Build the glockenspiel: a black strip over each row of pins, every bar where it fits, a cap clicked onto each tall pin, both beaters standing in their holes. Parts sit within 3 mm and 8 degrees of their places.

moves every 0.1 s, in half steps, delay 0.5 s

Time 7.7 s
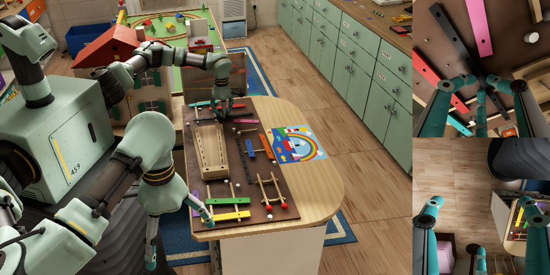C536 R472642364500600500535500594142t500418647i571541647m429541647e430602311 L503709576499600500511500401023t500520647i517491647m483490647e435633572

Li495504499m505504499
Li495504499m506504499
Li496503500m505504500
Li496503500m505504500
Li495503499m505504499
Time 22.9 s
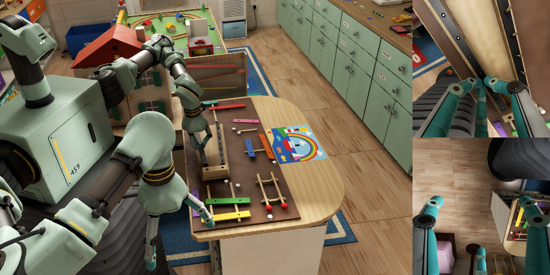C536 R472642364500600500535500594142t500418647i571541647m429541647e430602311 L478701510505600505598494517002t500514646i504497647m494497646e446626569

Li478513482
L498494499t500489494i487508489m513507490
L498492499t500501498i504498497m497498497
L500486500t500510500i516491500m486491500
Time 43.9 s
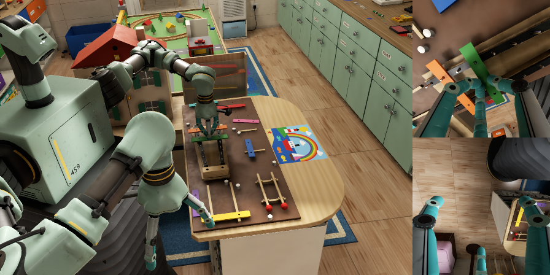C536 R472642364500600500535500594142t500418647i571541647m429541647e430602311 L488700528500600498511498401008t500521647i506495645m496495645e433632572

hold
hold
Lt500484492i487509489m513511488
L498496499t500496497i503500498m496500497
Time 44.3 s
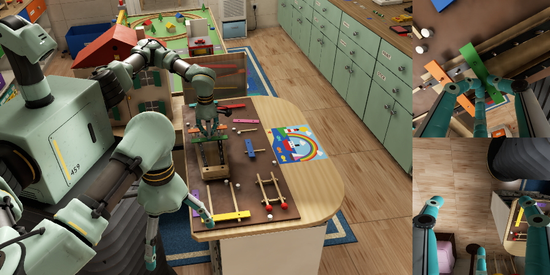C536 R472642364500600500535500594142t500418647i571541647m429541647e430602311 L488701528500600498511498401008t500521646i506495645m496495645e433631572

L498492499t500504500i515493502m483493501
L498486496t500506500i516493503m482492502
L498472483i513493503m485493503
L502462460t500503501i506497501m493497501
L507460419
L513466381
L518476353502500501500t500499500
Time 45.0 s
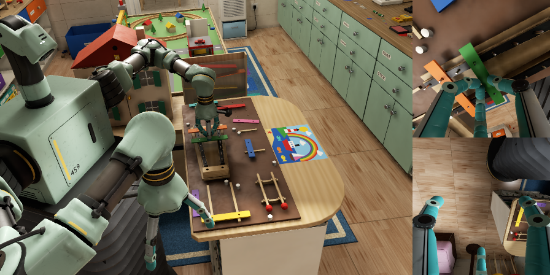C536 R472642364500600500535500594142t500418647i571541647m429541647e430602311 L488701528500600498511498401013t500521646i510493644m491494644e433631572

L518486340
L517492334e672436401
L516494332e668440380
L514496331e659450363
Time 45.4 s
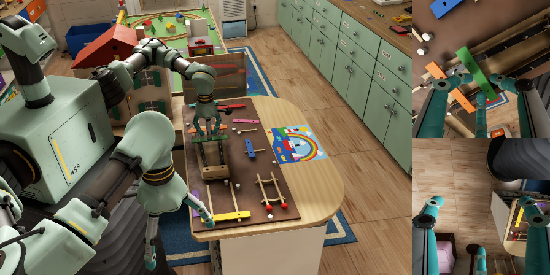C536 R472642364500600500535500594142t500418647i571541647m429541647e430602311 L488697523501600498511498401036t500527647i522487647m477487647e437629572

L517496330e646464351
L517498330500500500500e632478338
L518498328e615492336
L515502329e599500328
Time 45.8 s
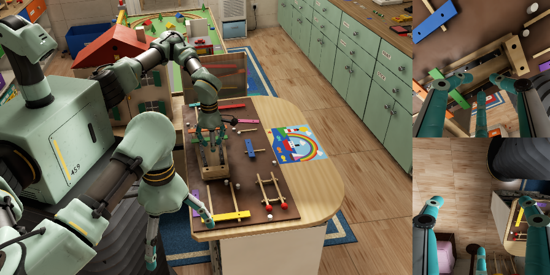C536 R472642364500600500535500594142t500418647i571541647m429541647e430602311 L492694500500600499511499401036t500526647i522487647m477487647e461620562

L517506330
L515518338
L515532354
L509544392
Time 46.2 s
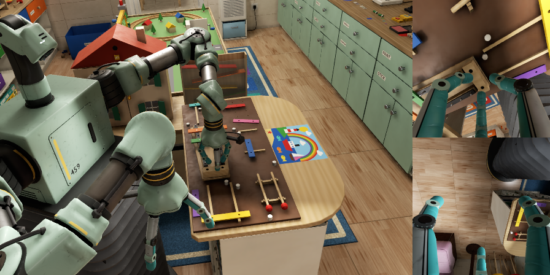C536 R472642364500600500535500594142t500418647i571541647m429541647e430602311 L495694474500600500511500401036t500526647i523487647m477487647e485613540

L504550433
L502538469
hold
L499506497
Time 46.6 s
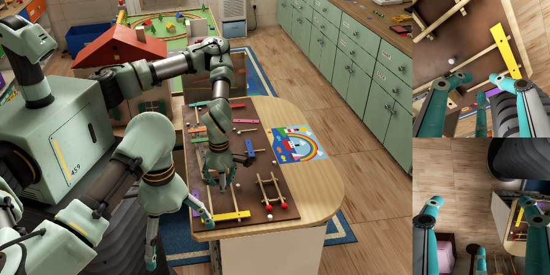C536 R472642364500600500535500594142t500418647i571541647m429541647e430602311 L499695447500600500511500401036t500526647i523487647m477487647e499613514

L498500499501500498500
hold
hold
hold
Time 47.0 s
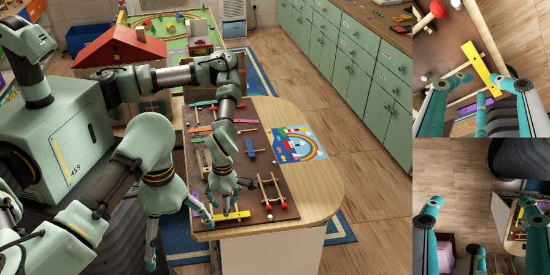C536 R472642364500600500535500594142t500418647i571541647m429541647e430602311 L500703433499600500511500401036t500526647i523487647m477487647e503619499

L496508502
L496518502
L496526502
L497526501
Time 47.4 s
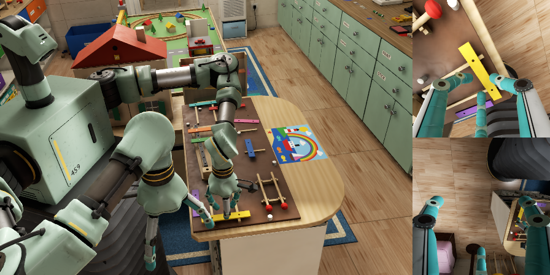C536 R472642364500600500535500594142t500418647i571541647m429541647e430602311 L500704433500600500511500401036t500526647i523487647m477487647e503620499

L499518502
hold
hold
hold
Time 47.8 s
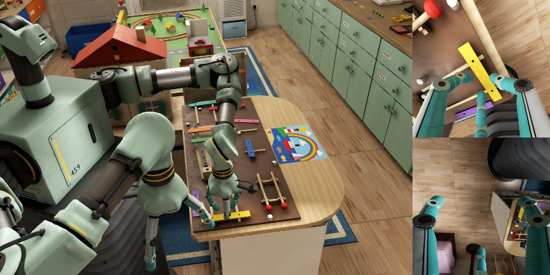C536 R472642364500600500535500594142t500418647i571541647m429541647e430602311 L500705433500600500511500401036t500526647i523487647m477487647e503620498

L497498501
hold
Lt500495500i496502500m504502500
hold
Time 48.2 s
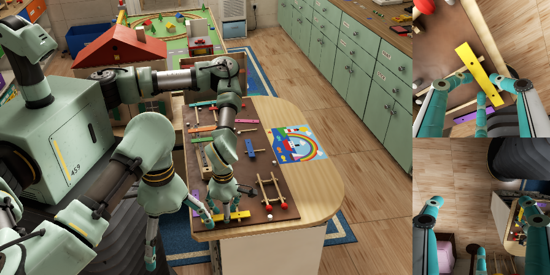C536 R472642364500600500535500594142t500418647i571541647m429541647e430602311 L500708433500600500511500401036t500526647i523487647m477487647e504623498

Lt500495500i496502500m504502500
Lt500500499i495503500m505503500
Lt500500499
Li495503500m505503500
Li495504500m505503500
Li495504499m505504499
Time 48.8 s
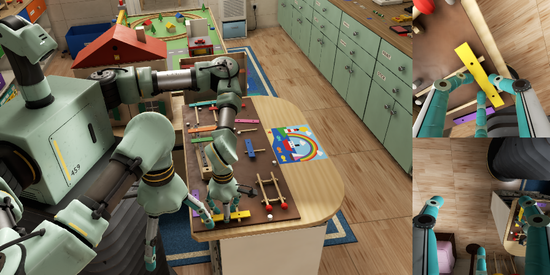C536 R472642364500600500535500594142t500418647i571541647m429541647e430602311 L500709433500600500511500401031t500523647i520488647m479488647e504623498

Li494504499m506504499
Lt500499500i494504499m505504499
Lm505504500
Lt500499500i495504500m505504500
